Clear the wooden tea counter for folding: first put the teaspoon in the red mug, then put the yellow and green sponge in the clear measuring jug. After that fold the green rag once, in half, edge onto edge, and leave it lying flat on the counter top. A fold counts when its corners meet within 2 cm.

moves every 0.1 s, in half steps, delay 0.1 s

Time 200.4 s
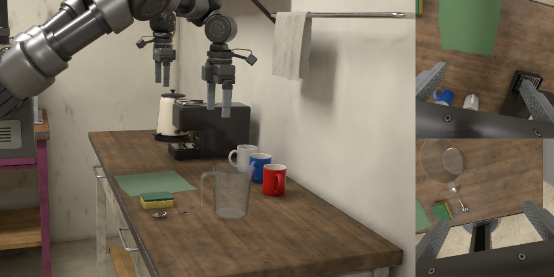C513 R506561587500600500531500405110e461486542 L458558710500600500469500595110e396484711

hold
L501502494500504500500
L501506486502512500495
L505510476502520500500
L507514469502528500497
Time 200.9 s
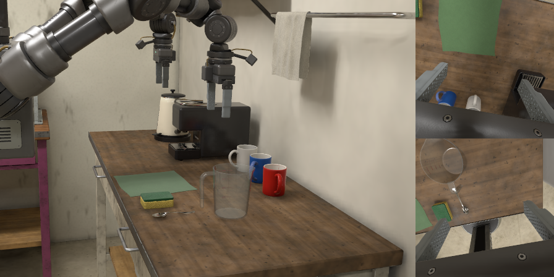C513 R506561587500600500531500405110e461486542 L458559709500600501474499597105e396484711

L510516463504534502500
L508518461504538502496
L510520459504538502500
L509520457504538500496
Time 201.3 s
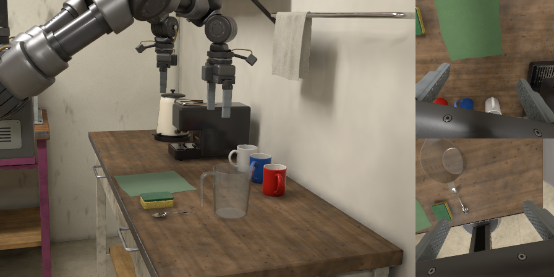C513 R506561587500600500531500405110e461486542 L460563701499600503498497600098e399484708

L509520457504538500500
L509518457502538500497e517496476
L510518459504538502500
L510518459504538502496
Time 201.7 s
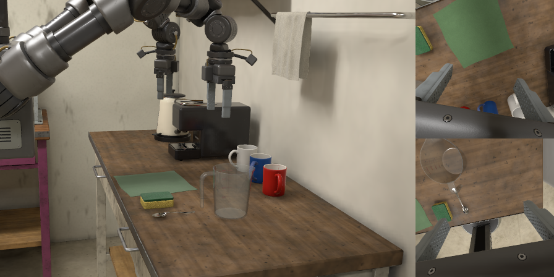C513 R506561587500600500531500405110e461486542 L462567692499600506525494597091e402484704

L511520457504540500500
L511520457504540500497
L508520459502538502500
L510520459502538502496
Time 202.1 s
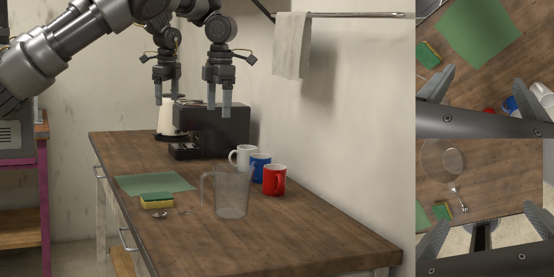C513 R506561587500600500531500405110e461486542 L465571684500600509551492586084e407485699

L510520459504538500500
L511518457504538500496e520510478
L511518457504538500500e522514480
L511520457504538502497e521510476
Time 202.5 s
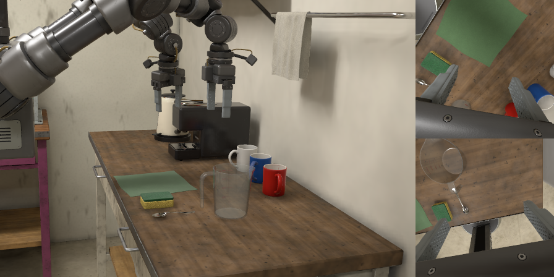C513 R506561587500600500531500405110e461486542 L467575675502599511573491568076e411486694

L510520459504538502500
L511520457504538500496
L511518457504538500500
L511518457502538500496
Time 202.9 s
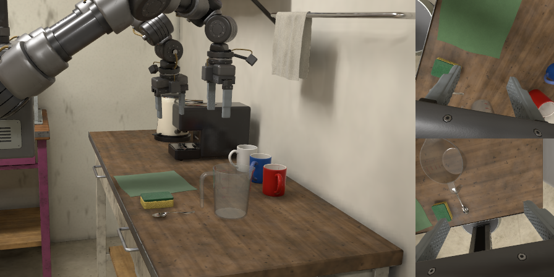C513 R506561587500600500531500405110e461486542 L470579666504599513588490546069e415488688

L510520459502538502500
L508520459504538502497
L511520457504540500500
L511518457504540500496
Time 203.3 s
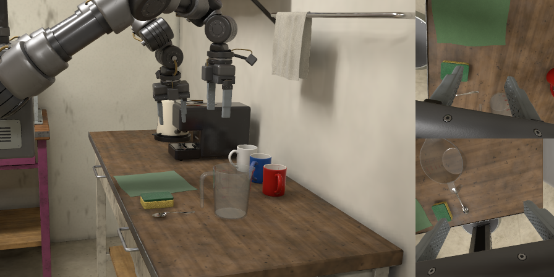C513 R506561587500600500531500405110e461486542 L472583658506599514598491520062e419489681

L511518457504538500500e512502461
L511518457504538502496e510502459
L511518457504538502500
L511520457504538500497
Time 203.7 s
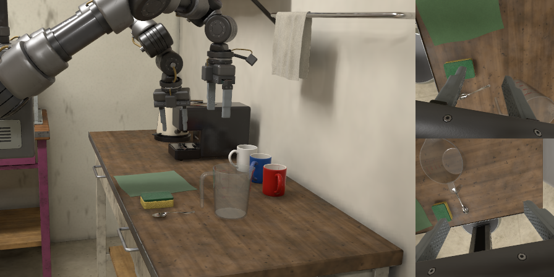C513 R506561587500600500531500405110e461486542 L474587649509598515599492492054e422490673

L511520457502538500500
L510520459502538500496
L510520459504538502500
L511520457504538502496e515520471
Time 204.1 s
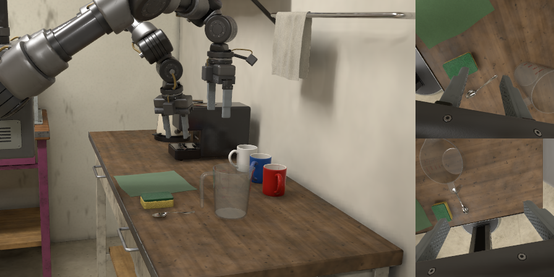C513 R506561587500600500531500405110e461486542 L477591640513598514593493465047e424492666

L511518455504538500500e516526480
L511520455504538500497e518532482
L511520457504538500500e516532482
L511520457504540500496e516530480
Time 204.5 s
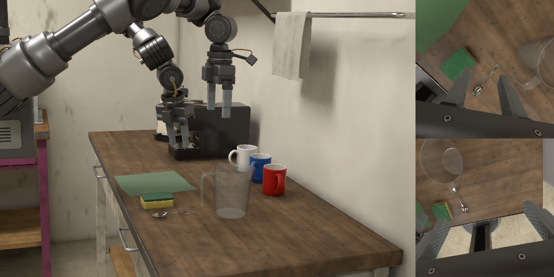C513 R506561587500600500531500405110e461486542 L479595631515598513580496441040e428497661

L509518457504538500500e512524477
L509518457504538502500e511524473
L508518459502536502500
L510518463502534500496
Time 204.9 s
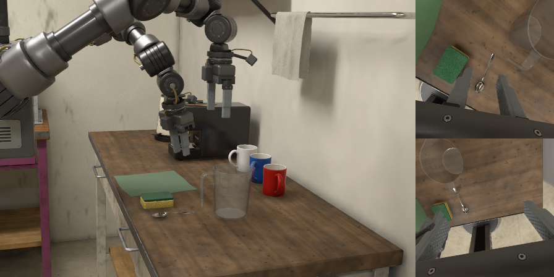C513 R506561587500600500531500405110e461486542 L481599622517598511561499421036e431503656

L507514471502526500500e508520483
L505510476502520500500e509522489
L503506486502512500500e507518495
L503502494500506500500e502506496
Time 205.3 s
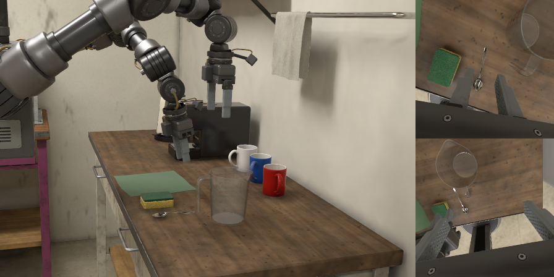C513 R506561587500600500531500405110e461486542 L483602616518598509546500411032e432507652

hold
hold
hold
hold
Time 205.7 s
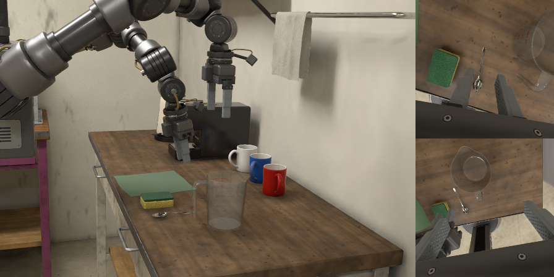C513 R506561587500600500531500405110e461486542 L483602616518598509545500411032e433508651

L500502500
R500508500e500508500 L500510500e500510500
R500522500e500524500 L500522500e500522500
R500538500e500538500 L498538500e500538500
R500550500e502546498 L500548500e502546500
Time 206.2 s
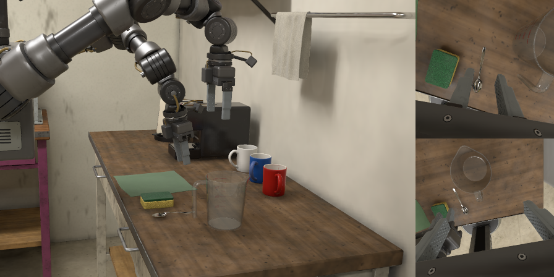C513 R506563587500600500531500405110e461488542 L483604616518598509545500411032e433510651

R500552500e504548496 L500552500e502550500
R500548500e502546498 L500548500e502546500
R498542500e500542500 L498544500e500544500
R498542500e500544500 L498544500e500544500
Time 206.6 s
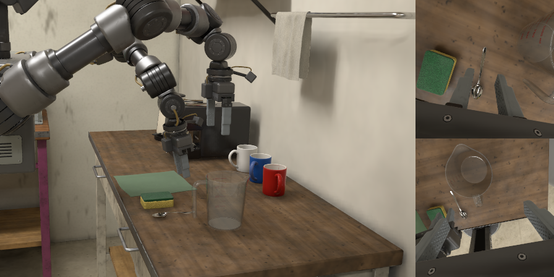C513 R506573587500600500531500405110e461498542 L483615616518598509545500411032e433520651

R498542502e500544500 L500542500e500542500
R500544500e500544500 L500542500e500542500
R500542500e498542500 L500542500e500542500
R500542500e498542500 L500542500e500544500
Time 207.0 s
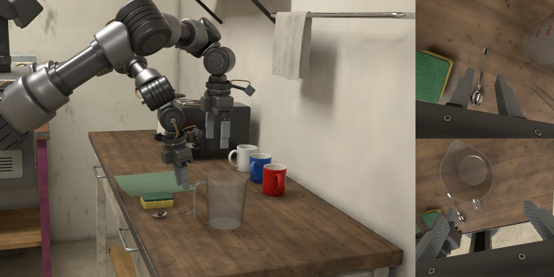C513 R506582587500600500531500405110e461507542 L483624616518598509545500411032e433529651

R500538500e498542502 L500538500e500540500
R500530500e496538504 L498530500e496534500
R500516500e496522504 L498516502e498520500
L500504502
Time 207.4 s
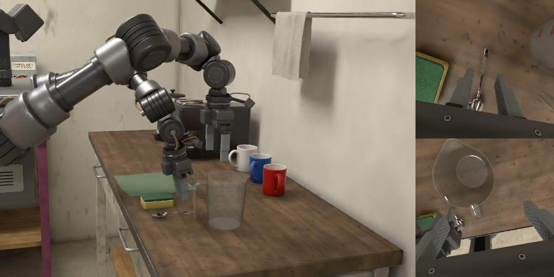C513 R506590587500600500531500405110e461515542 L483632616518598509545500411032e433537651

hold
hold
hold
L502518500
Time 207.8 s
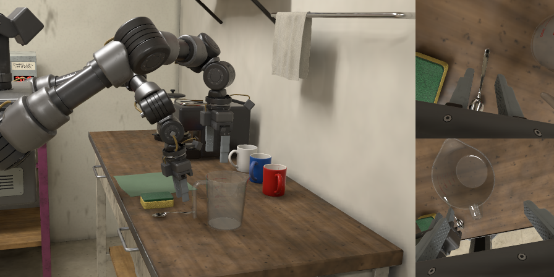C513 R506591587500600500531500405110e461516542 L483632616518598509545500411032e433538652

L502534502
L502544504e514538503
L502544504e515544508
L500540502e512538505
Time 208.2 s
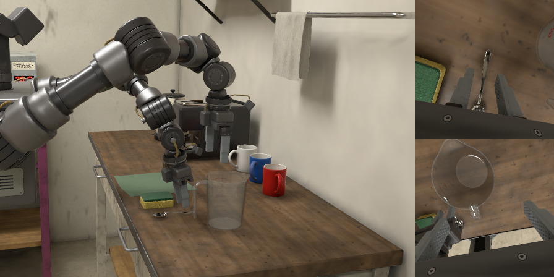C513 R506591587500600500531500405110e461516542 L483638616518598509545500411032e434542652

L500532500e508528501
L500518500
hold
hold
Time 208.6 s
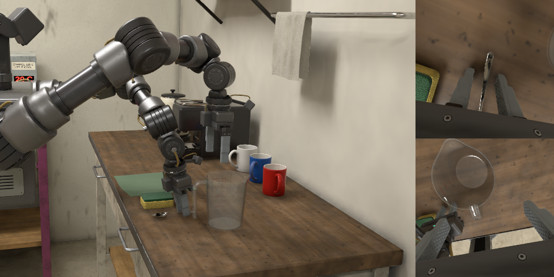C513 R506591587500600500531500405110e461516542 L484644617518598509545500411032e436548653

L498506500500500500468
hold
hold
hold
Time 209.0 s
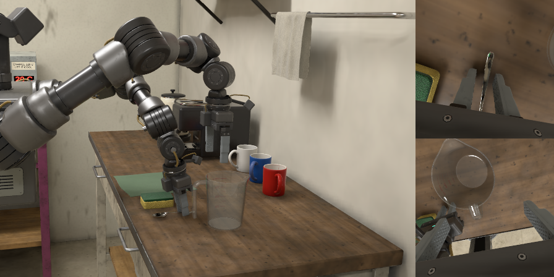C513 R506591587500600500531500405110e461516542 L483644617519598509545500411018e436548653

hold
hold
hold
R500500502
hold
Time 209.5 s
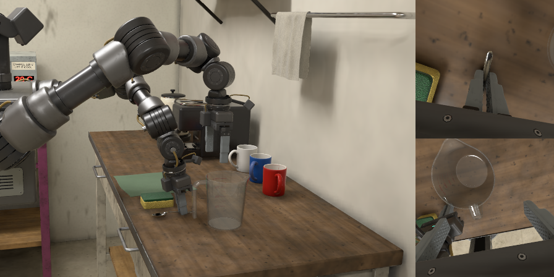C513 R506591587500600500531500405110e461516542 L483644617519598509545500411007e436548653

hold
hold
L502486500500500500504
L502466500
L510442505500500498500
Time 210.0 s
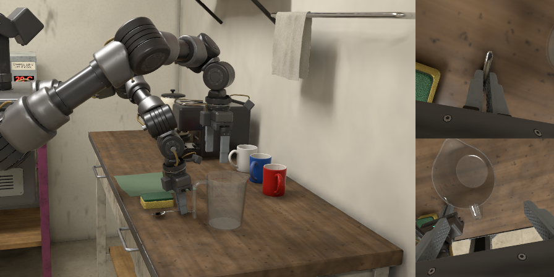C513 R506591587500600500531500405110e461516542 L484642617519598509545500411007e436547653

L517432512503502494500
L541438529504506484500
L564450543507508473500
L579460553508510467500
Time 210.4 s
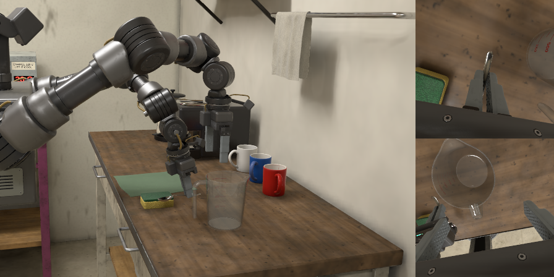C513 R506591587500600500531500405110e461516542 L489630621526596511542499409007e433539654

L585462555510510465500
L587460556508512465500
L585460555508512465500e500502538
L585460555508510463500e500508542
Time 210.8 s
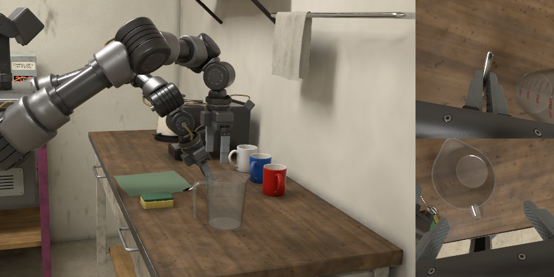C513 R506591587500600500531500405110e461516542 L507622632549586514534495406007e432536660

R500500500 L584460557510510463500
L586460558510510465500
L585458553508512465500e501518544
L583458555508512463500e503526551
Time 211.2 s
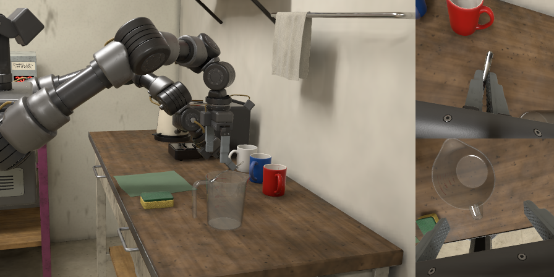C513 R506591587500600500531500405110e461516542 L524613644570570515526494404007e432538668

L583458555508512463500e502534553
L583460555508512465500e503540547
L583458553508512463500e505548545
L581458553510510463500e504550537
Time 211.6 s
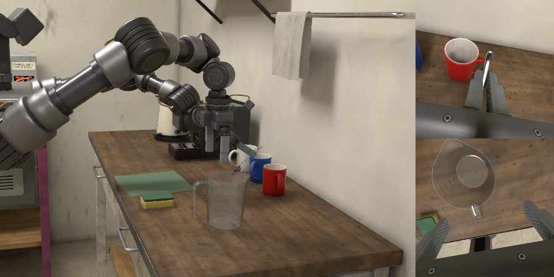C513 R506591587500600500531500405110e461516542 L541605655586550512517495402007e432544677

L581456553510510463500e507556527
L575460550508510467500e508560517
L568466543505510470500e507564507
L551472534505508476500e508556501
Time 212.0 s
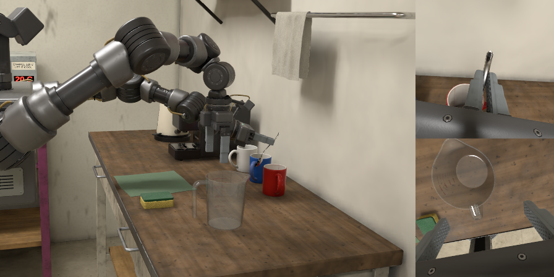C513 R506591587500600500531500405110e461516542 L557597666596528508509498400007e434555682

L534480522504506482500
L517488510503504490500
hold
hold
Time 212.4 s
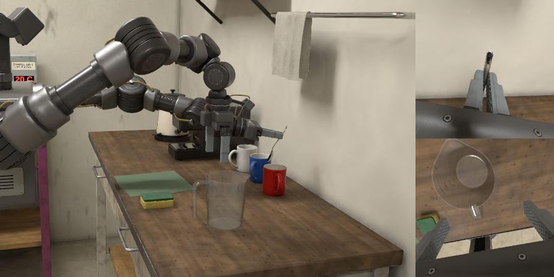C513 R506591587500600500531500405110e461516542 L563593670598518506506500400007e435563682

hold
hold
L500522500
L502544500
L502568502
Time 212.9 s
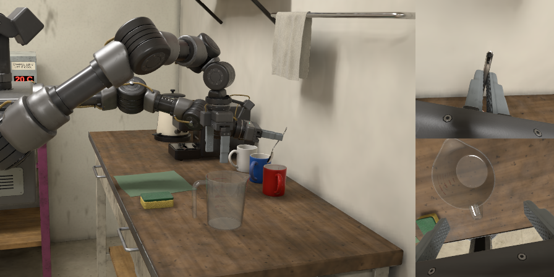C513 R506591587500600500531500405110e461516542 L563596670598518505505500400007e435564682

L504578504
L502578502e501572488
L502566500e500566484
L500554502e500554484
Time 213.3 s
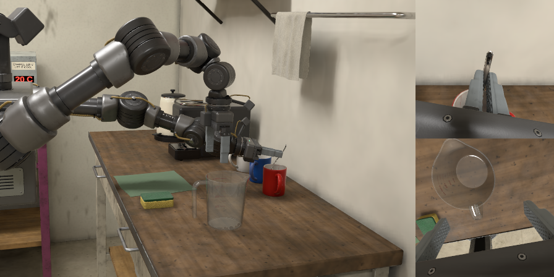C513 R506591587500600500531500405110e461516542 L564611671598518505505500400007e436576679

L500540500500500498517e500538480
L498524500
hold
hold
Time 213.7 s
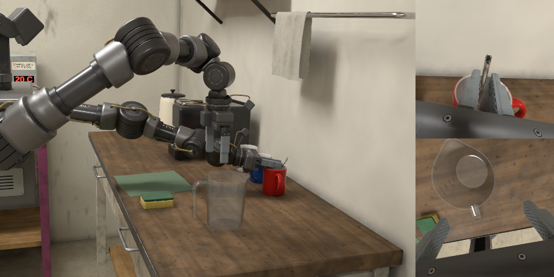C513 R506591587500600500531500405110e461516542 L564618671598517505505500400022e436585676

hold
hold
L486486501
L468470499
L454452501502502504500
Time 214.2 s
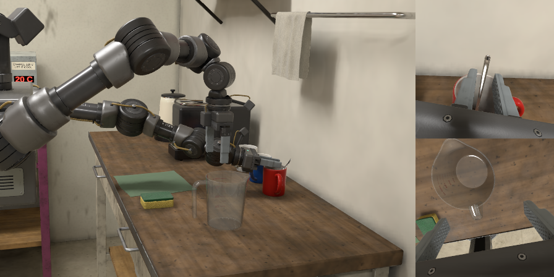C513 R506591587500600500531500405110e461516542 L562617671598517506506500400024e436583678

L448442498503506508500
L448436498510514515500
L450442499516520522503
L441458510517522528500
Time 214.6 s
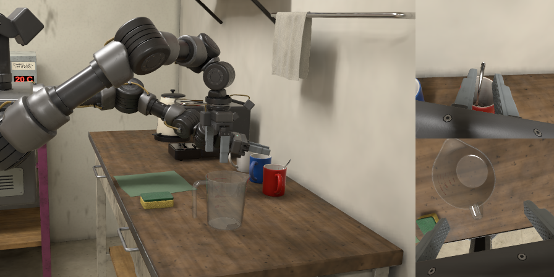C513 R506591587500600500531500405110e461516542 L551605670597524500499505400024e431566694

L427480520517522530504
L416498531519524530500
L412506535519524530500
L410510537519524530500
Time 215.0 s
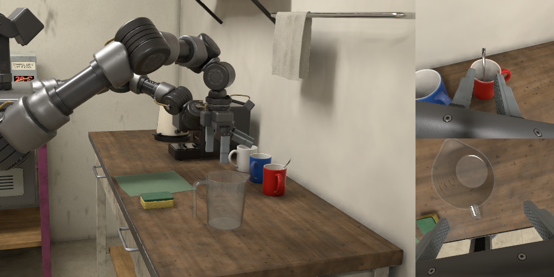C513 R506591587500600500531500405110e461516542 L536601674590543490481516403028e422550705

R498502502 L410510535517522530504e448468555
R489508513500500504500 L410510535517522530500
R476518532501500510495 L410508535517524530500
R462530552500502516500 L407508538519524530500
